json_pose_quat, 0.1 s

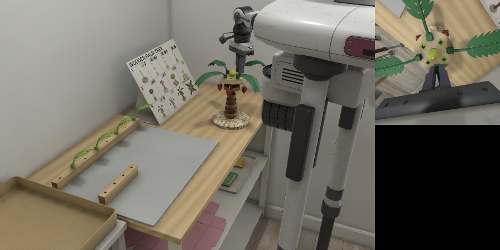R 667 -449 233, 1 1 -100, 93 -36 0, 11. Base. Camera -159 865 774, 57 -68 -46, -76 -64 -1
{"arm": {"position": [0.667, -0.449, 0.233], "rotation": [0.002, -0.823, -0.567, -0.005], "gripper": 0.011}, "base": [0.000, 0.000, 0.000]}

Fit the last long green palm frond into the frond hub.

{"arm": {"position": [0.667, -0.449, 0.230], "rotation": [0.002, -0.823, -0.567, -0.004], "gripper": 0.000}}
